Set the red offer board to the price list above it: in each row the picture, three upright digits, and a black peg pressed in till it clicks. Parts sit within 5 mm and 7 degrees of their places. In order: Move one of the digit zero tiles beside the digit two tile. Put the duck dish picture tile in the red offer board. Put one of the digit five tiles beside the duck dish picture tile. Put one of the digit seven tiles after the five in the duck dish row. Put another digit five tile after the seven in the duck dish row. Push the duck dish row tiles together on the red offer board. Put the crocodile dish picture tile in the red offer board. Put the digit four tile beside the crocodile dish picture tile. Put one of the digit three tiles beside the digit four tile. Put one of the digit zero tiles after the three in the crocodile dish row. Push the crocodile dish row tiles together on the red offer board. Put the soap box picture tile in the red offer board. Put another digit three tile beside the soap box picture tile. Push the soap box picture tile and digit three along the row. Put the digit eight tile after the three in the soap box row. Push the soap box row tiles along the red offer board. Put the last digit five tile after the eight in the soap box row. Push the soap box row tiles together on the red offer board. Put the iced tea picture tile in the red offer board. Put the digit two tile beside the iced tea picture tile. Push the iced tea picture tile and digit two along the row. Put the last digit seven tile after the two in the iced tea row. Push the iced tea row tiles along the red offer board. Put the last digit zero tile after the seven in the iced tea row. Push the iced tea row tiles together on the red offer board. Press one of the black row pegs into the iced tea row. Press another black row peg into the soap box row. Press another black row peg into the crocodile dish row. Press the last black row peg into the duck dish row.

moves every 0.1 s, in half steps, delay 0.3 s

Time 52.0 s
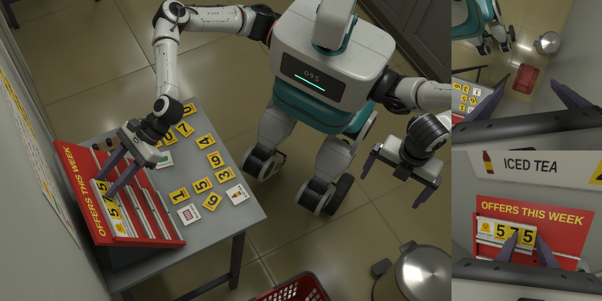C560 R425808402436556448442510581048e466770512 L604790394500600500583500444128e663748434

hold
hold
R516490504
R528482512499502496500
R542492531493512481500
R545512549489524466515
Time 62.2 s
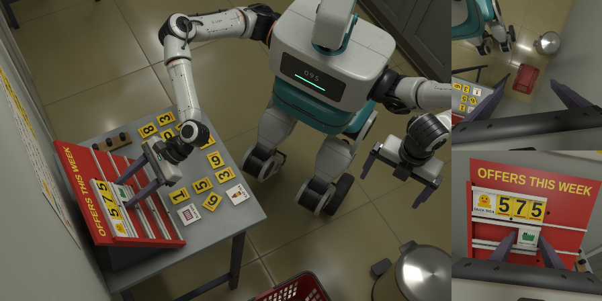C560 R436822405427558462454500589063e471770504 L604790394500600500583500444128e663748434

R561538578516500472500
R563548582519500468500
R563548582519498466500e480504541
R563548582519498466500e480506541
R563550582519500466500e480512539
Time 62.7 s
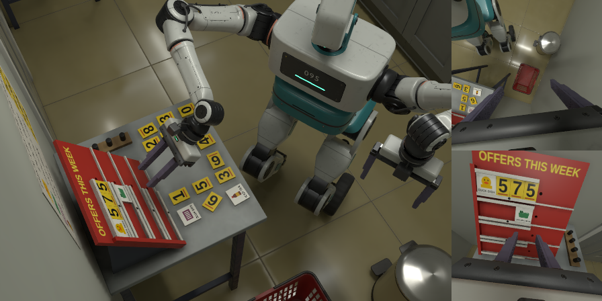C560 R451825420437571467453500588048e468767512 L604790394500600500583500444128e663748434

R564552584519498466500
R564550582519498466500
R562548584519498464500
R562548584519498464500
R563548582519498466500e483528536
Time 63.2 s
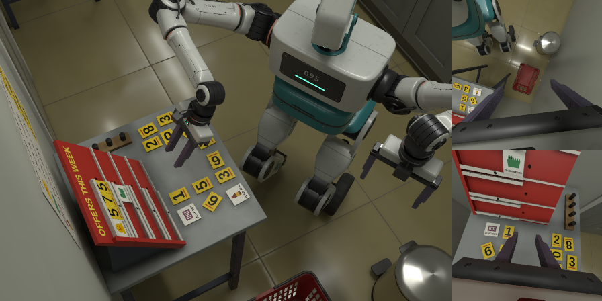C560 R470839445465592481451499587048e460771526 L604790394500600500583500444128e663748434

R559546578519500468500e487524532
R548536560514500476500
R532524541509498483500
R517512521505500491500
R505504507
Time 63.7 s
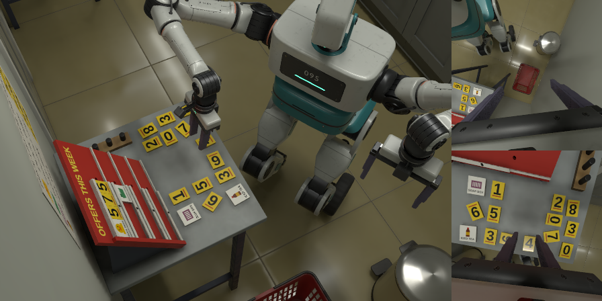C560 R485850465492600495450500586048e456777535 L604790394500600500583500444128e663748434

R500500500502500498500
R500500500
hold
hold
hold
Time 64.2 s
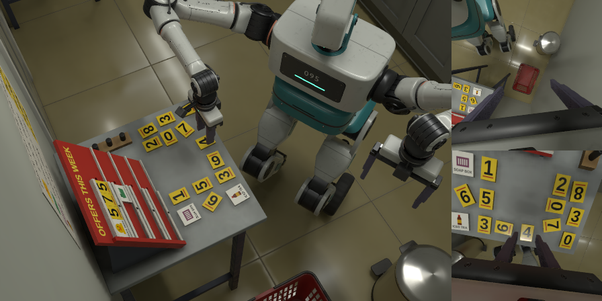C560 R489854470500600500450500586048e455780537 L604790394500600500583500444128e663748434

R500514500
R500530500
R500538502
R500540502
R500534500
R500524500
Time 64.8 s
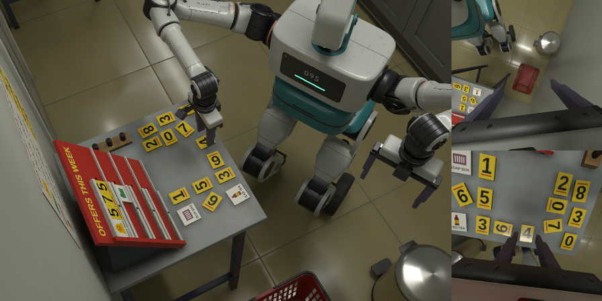C560 R489858470500600500449500586048e455782537 L604790394500600500583500444128e663748434

R500512500
hold
hold
R500500500500498500460
R500500500500498500460
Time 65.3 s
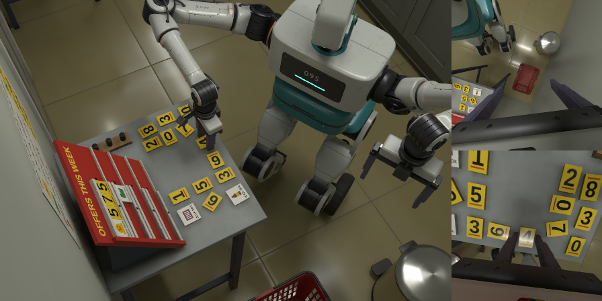C560 R489865471500600500449500586048e454784536 L604790394500600500583500444128e663748434

R500500500500500500460
hold
hold
R500500500500500500490
R500500500500500500490
R500500500500500500490
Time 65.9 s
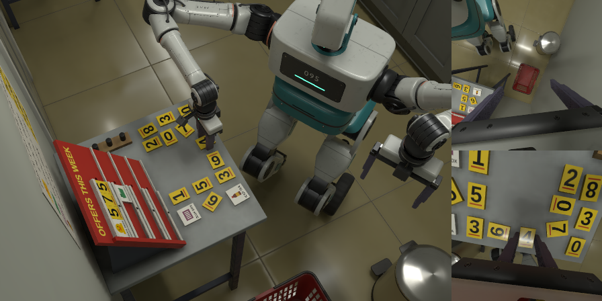C560 R489865471500600500449500586039e454784536 L604790394500600500583500444128e663748434

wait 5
R500484500
R496464497500500502500
R480446483495500507500e508472503
R460436468492502515500
R442440453488502525500
R430450443485502530500
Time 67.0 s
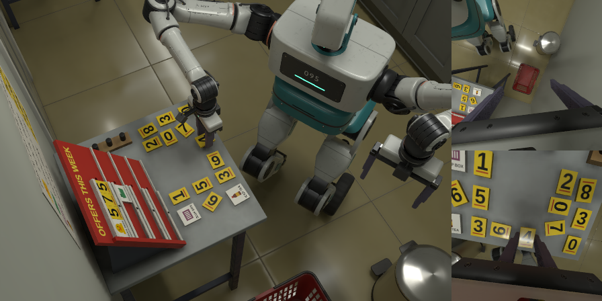C560 R487858469498600498449500586039e455781537 L604790394500600500583500444128e663748434

R425452436483502532500
R423452436481502534500
R423452436481502534500e513476482
R423452436481502534500e513476482
R423452436481502534500
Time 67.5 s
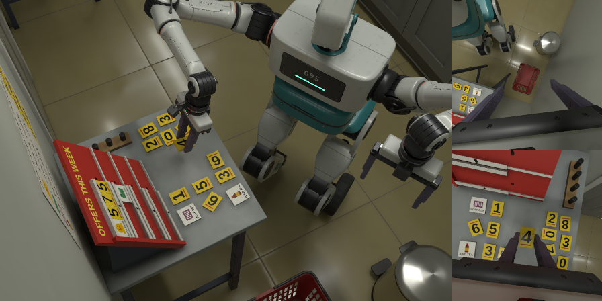C560 R471844455475596487451499587039e457775533 L604790394500600500583500444128e663748434

R423452436481502534500
R423452436481500532500
R424454438483500532500
R424454438483502534500e510494475
R430456441481502532500e510494475
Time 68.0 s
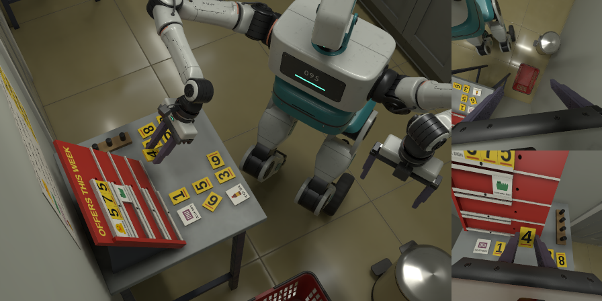C560 R450831438447580472453499588039e460771528 L604790394500600500583500444128e663748434

R446466454484500524500
R462478468489498517500
R480490485
R495498495
hold
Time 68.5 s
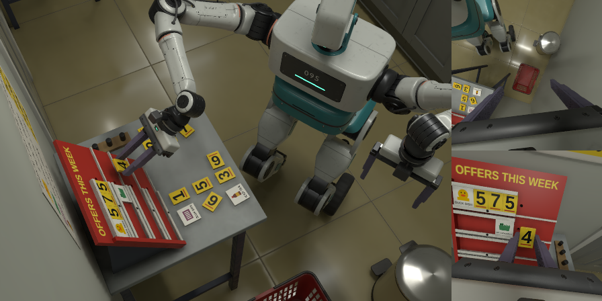C560 R432820423429559463454500589039e462770521 L604790394500600500583500444128e663747434

hold
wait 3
R489508494
R479518491500502500500
R479522491
R483518491
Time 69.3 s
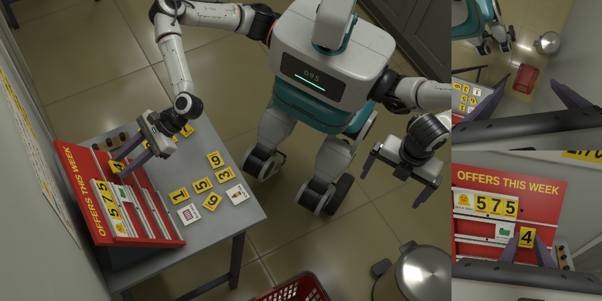C560 R430819422428557462453500588039e462770520 L604790394500600500583500444128e663748434

R491512495
R498504500500500500510
R500500500500500500509
hold
hold
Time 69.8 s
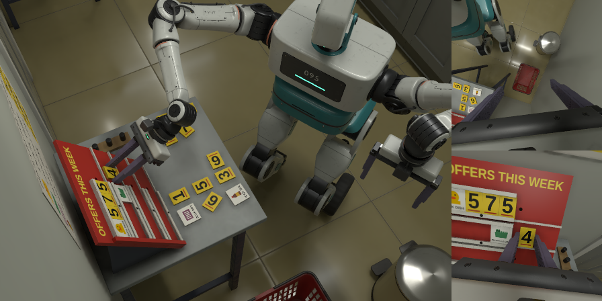C560 R426824420427557462454500589039e462773518 L604790394500600500583500444128e663748434

R502500498
R510500485
R517500470
R525500455
R528500448
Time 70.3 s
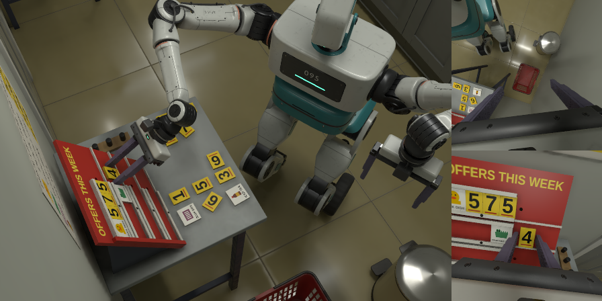C560 R426823419427557462454500589048e462773518 L604790394500600500583500444128e663748434

R526500451e527498454
R519500464
R511498481
R503500494
hold
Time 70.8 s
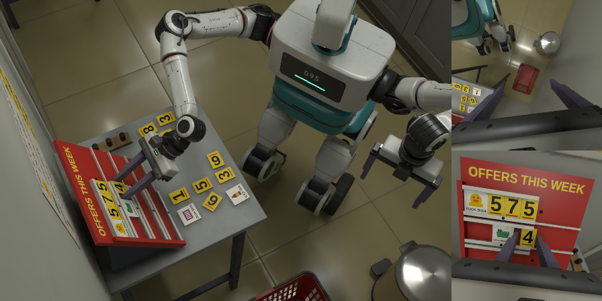C560 R433824407427558463454500589048e467773506 L604790394500600500583500444128e663748434

hold
hold
R515488508
R531478521
R540484546505500493500
R540502573511500481500
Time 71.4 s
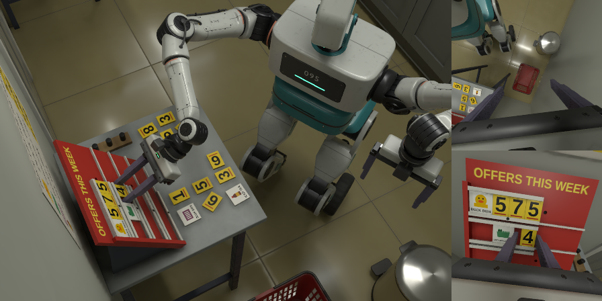C560 R433824406427557462454500589048e469773504 L604790394500600500583500444128e663748434

R531524592512500473500
R523540603515500470500e468500576
R520546606517502468500
R520548606517502466500
R520548606517500466500
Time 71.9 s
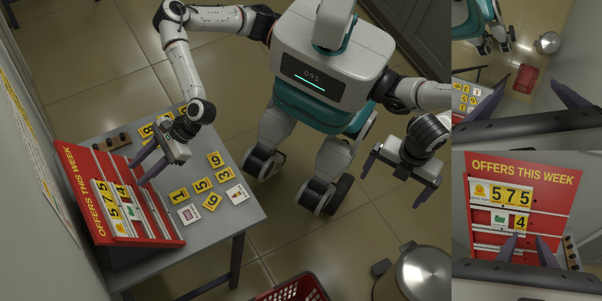C560 R443824424436569466454501589048e463770520 L604790394500600500583500444128e663748434

R520548608519500466500
R520548608519502466500
R520548606517502466500e488532577
R520550606517502466500e493534576
R520548606519502466500e495540572
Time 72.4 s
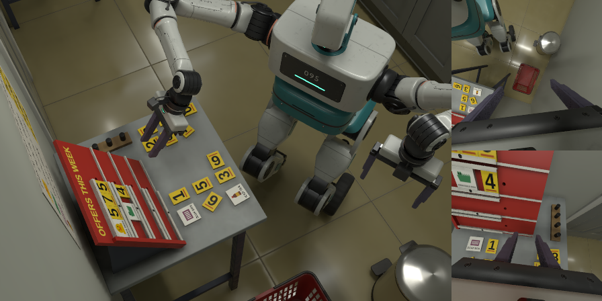C560 R449836453460589479454501589048e456777542 L604790394500600500583500444128e663748434

R519548606519500466500e500544571
R519546602517500468500e504544565
R516536581514502476500e506534552
R512524554511502483500
R506512527505500491500
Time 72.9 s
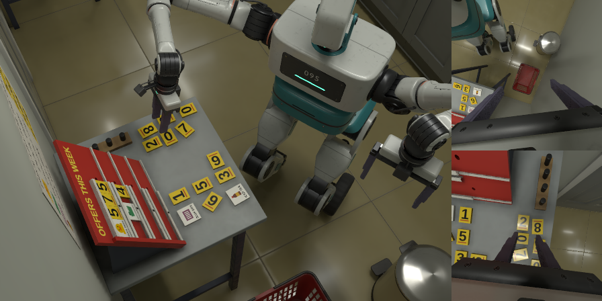C560 R454848479486599492455501589048e455786558 L604790394500600500583500444128e663748434

hold
R500500502
hold
hold
hold
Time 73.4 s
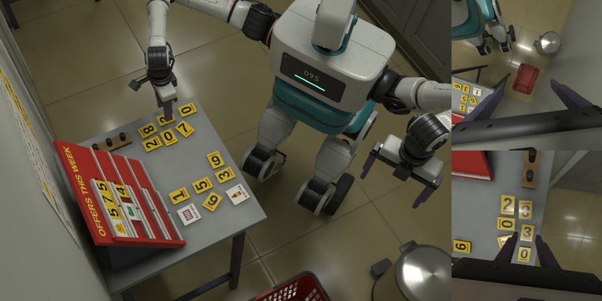C560 R456854492500600499455501590048e456792567 L604790394500600500583500444128e663748434

hold
R500514500
R500528500
R498540502
R498542502502500498500
R500536500
R500524500
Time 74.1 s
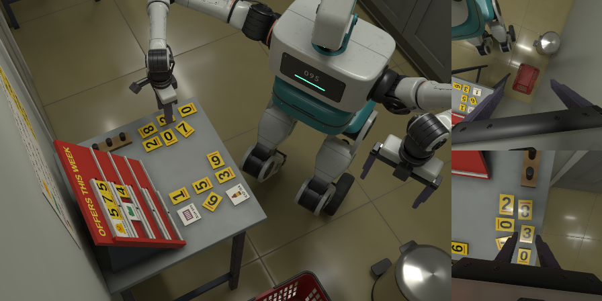C560 R456858492500600499456500590048e456793567 L604790394500600500583500444128e663748434

R502512500
hold
hold
R500502500500500500460
R500502500500500500460
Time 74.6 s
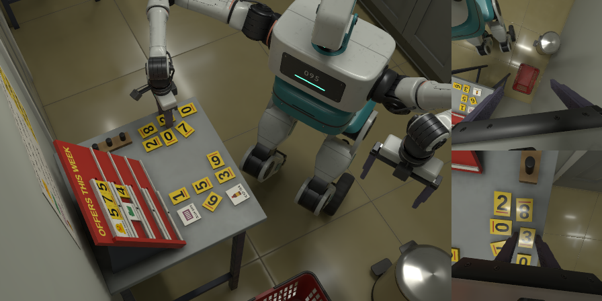C560 R456865492500600500456500590048e456794567 L604790394500600500583500444128e663748434

R500500500500500500460
R500500500500500500460
R500502500500500500490
R500502500500500500490
R500500500500500500490
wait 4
R498484500
R497464495500500502500
R491446476495500507500
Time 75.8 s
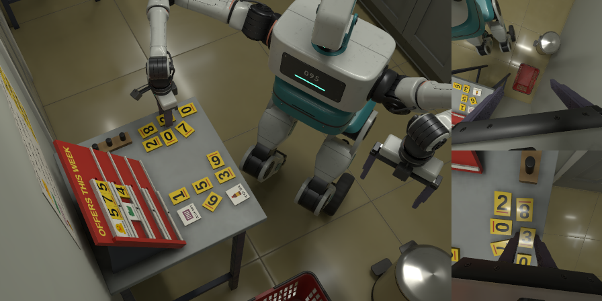C560 R456865492500600500456500590039e456794567 L604790394500600500583500444128e663748434

R484438455492500515500
R476440432488500525500e495460455
R468448416485498530500e496456445
R467452410483498532500e498460443
R467454408483500534500e500464445
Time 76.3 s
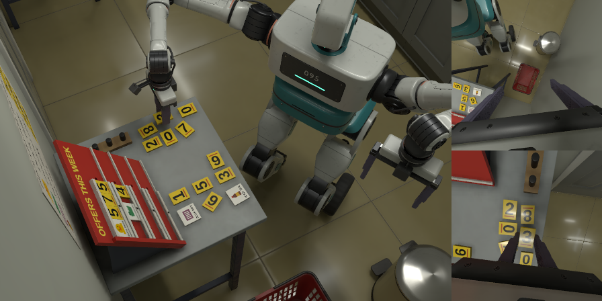C560 R453852485492600495456501590039e455789561 L604790394500600500583500444128e663748434

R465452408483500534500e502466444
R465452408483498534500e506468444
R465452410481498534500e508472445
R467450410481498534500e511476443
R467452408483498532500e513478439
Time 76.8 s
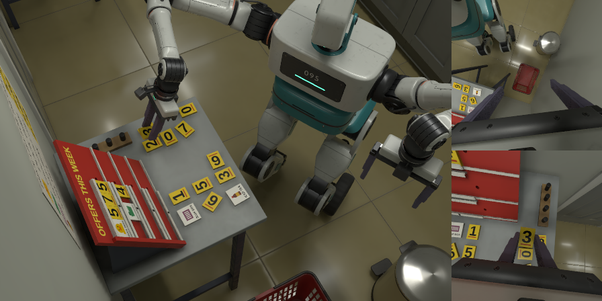C560 R445840463466592483455500589039e455780548 L604790394500600500583500444128e663747434

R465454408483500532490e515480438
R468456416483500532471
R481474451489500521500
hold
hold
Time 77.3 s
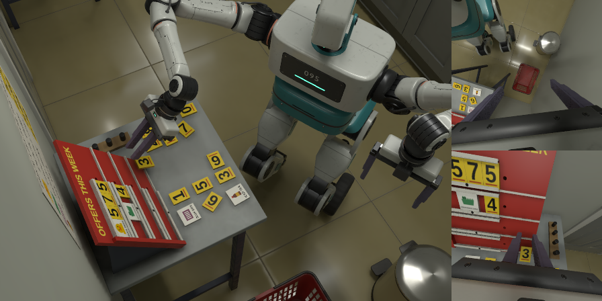C560 R435826435438572468454500589029e460772528 L604790394500600500583500444128e663748434

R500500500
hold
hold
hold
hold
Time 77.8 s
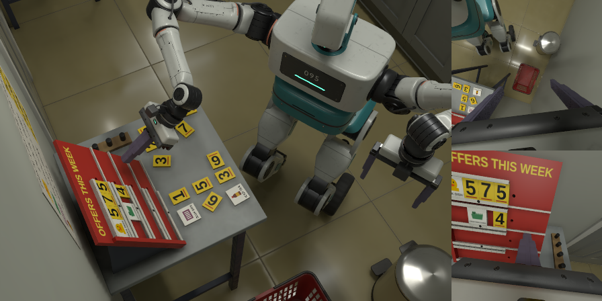C560 R434824431434567466454500589000e460772526 L604790394500600500583500444128e663748434

R509512509501504490540
R519526519503508478540
R526540528505514466540
R535550536506518458540
R539554538507520455533
R539554538509520455500
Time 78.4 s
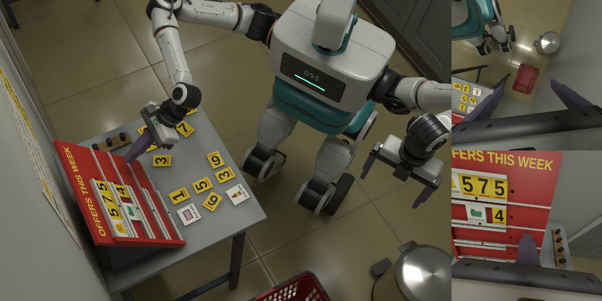C560 R436826433438572468457503590000e459773527 L604790394500600500583500444128e663748434

R539556538510520457500
R539554538512522457500
R538554540514524458500
R539552538516522460500
R532542531513518468500e496514497
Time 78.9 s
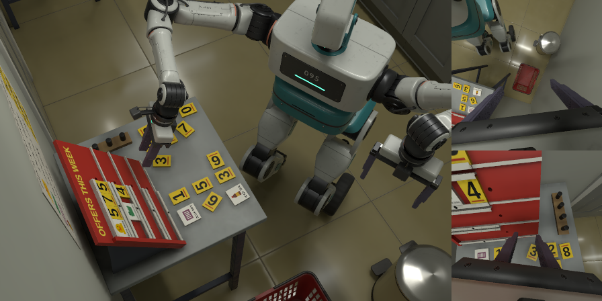C560 R446841443468593483477509597047e457778529 L604790394500600500583500444128e663748434

R523530522511514477500
R510516512506508489500
R503506505
hold
hold
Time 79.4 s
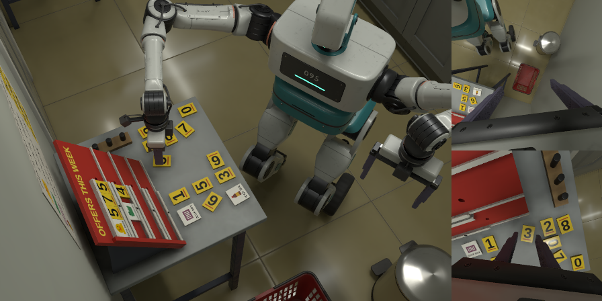C560 R455853452498600499498501600047e456783528 L604790394500600500583500444128e663748434

hold
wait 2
R500514498
R498530498
R498540500502498498500
R500540500
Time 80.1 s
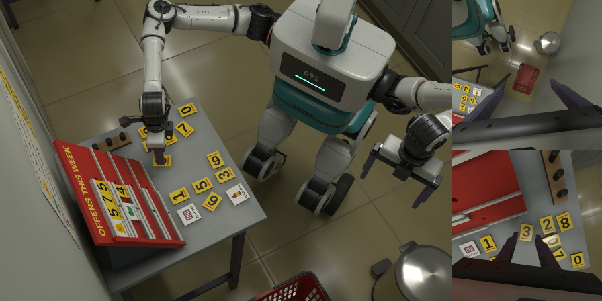C560 R455854452500600500499500600047e455784528 L604790394500600500583500444128e663748434

R500534500
R500524500
R500512500
hold
hold
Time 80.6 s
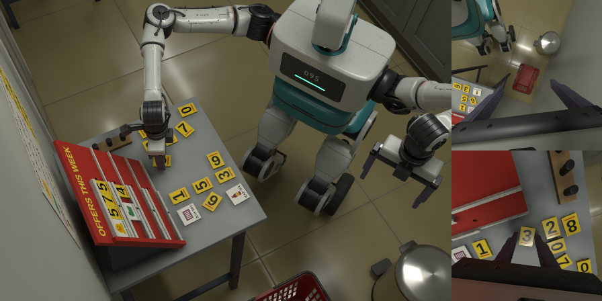C560 R455863452500600501498499600047e455787526 L604790394500600500583500444128e663748434

R500500500500500500460
R500500500500500500460
R500500500500500500460
R500500500500500500460
hold
hold
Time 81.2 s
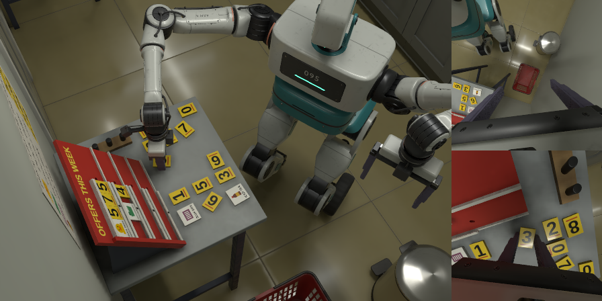C560 R455865452500600501498499600039e455788526 L604790394500600500583500444128e663748434

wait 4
R500480500
R496460497497498504500
R486438484492494515500
R474426470488488525500
R466426456487482534500
R461434450484478542500
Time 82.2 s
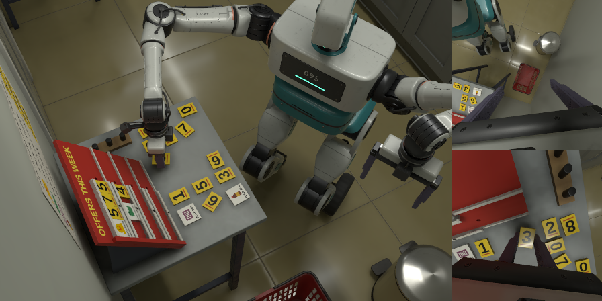C560 R454857451496600497496502600039e455785528 L604790394500600500583500444128e663748434

R457436447483478546500
R457436447485478548500e513468492
R455438447487480549500e516466488
R455438447489480549500e514476486
R457438449491482549500
